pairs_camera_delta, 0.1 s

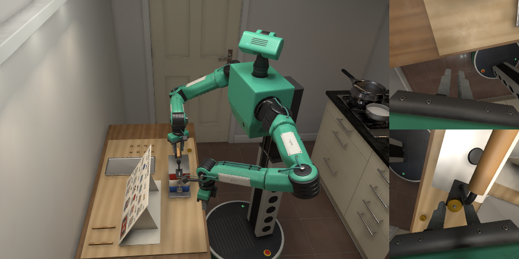R -91 116 1790, -2 82 57, -82 31 -48, 35. L 46 330 1389, -2 82 57, 31 -54 78, 14. Base. Camera 1308, 2 -82 -57

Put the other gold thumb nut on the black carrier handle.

R: position x=+0 y=-10 z=-7 | L: position x=+0 y=+0 z=+0 | base forward=+0 left=+0 turn_left=+0.0
